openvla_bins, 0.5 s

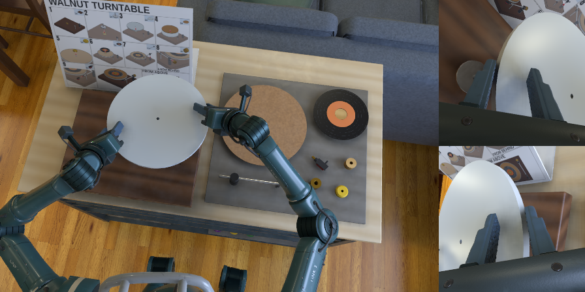R -44 -107 1057, -60 -35 72, 77 -3 63, 31. L -290 -45 1030, 12 -52 84, 87 -35 -34, 38. Base. Camera 1137, 0 -31 -95

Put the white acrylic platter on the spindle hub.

48 139 135 128 123 109 65 54 156 129 127 124 111 86 128 128 128
